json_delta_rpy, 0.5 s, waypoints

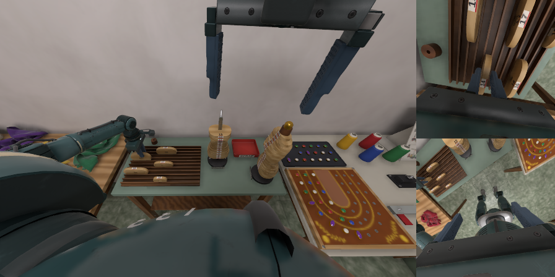R 288 16 1340, 0 0 -100, 0 -100 0, 110. L 432 505 841, 0 1 -100, -95 -32 0, 22. Base. Head 18 46. Camera 106 26 1433, 66 22 -72, 32 -95 0

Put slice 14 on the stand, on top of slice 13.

{"right": {"position": {"x": 0.0, "y": 0.0, "z": 0.2}}, "left": {"position": {"x": -0.1, "y": -0.2, "z": -3.7}, "rotation": {"roll": 0.0, "pitch": -0.1, "yaw": 0.0}, "grip": 0.08}, "base": {"forward": 0.4, "left": 0.7, "turn_left": 0.0}, "head": {"pan": 0.6, "tilt": -0.4}}
